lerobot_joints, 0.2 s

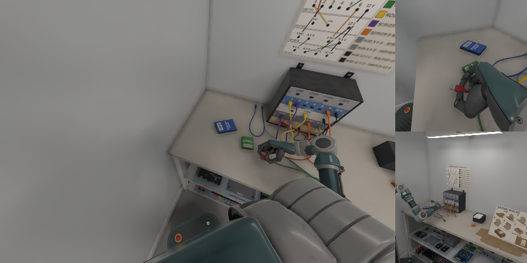R joints -29 28 51 98 91 -91 -30, 257 -404 39, -9 61 -79, 99 15 1, 3, tips 18 33 107, 20 57 108, 7 45 63, -10 42 56, -22 42 51. Torso joints 721. Base. Camera 117 -32 632, 54 -21 -82, -37 -93 0
{"j1.pos": -28.9, "j2.pos": 28.0, "j3.pos": 51.3, "j4.pos": 98.2, "j5.pos": 90.6, "j6.pos": -91.3, "j7.pos": -29.8, "grip.pos": 3, "thumb_x.pos": 17.5, "thumb_y.pos": 33.2, "thumb_z.pos": 107.0, "index_x.pos": 19.7, "index_y.pos": 57.0, "index_z.pos": 108.4, "middle_x.pos": 6.8, "middle_y.pos": 44.8, "middle_z.pos": 62.5, "ring_x.pos": -9.9, "ring_y.pos": 42.3, "ring_z.pos": 56.0, "little_x.pos": -21.6, "little_y.pos": 41.6, "little_z.pos": 51.1, "t1.pos": 721.5, "forward.pos": 0.0, "left.pos": 0.0, "turn_left.pos": 0.0}

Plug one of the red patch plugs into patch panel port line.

{"j1.pos": -27.7, "j2.pos": 29.9, "j3.pos": 54.2, "j4.pos": 100.7, "j5.pos": 94.4, "j6.pos": -92.8, "j7.pos": -23.1, "grip.pos": 0, "thumb_x.pos": 18.7, "thumb_y.pos": 43.0, "thumb_z.pos": 102.2, "index_x.pos": 20.6, "index_y.pos": 47.9, "index_z.pos": 103.2, "middle_x.pos": 6.8, "middle_y.pos": 44.5, "middle_z.pos": 62.6, "ring_x.pos": -10.1, "ring_y.pos": 42.6, "ring_z.pos": 55.8, "little_x.pos": -21.0, "little_y.pos": 40.8, "little_z.pos": 51.4, "t1.pos": 721.5, "forward.pos": 0.0, "left.pos": 0.0, "turn_left.pos": 0.0}
